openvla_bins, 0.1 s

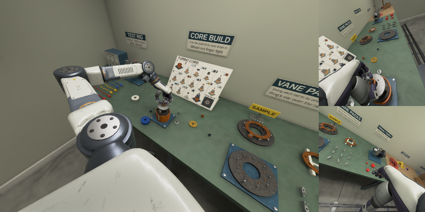R 530 428 -94, 0 73 69, 84 -37 40, 96, tips 15 -12 123, 21 106 124, 4 106 125, -13 107 122, -28 104 102. L 28 -12 641, -3 87 49, -99 -8 9, 8, tips 17 -28 107, 18 -58 109, 6 -45 63, -10 -42 56, -22 -42 51. Base. Head 57 43. Camera 1423, 0 -73 -69

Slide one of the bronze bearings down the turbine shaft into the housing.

128 128 128 128 128 128 255 128 128 128 128 128 128 128 128 128 128 128 128 128 128 128 128 130 130 128 128 128 0 128 128 128 128 128 128 128 128 128 128 128 128 128 128 128 128 128 128 128 128
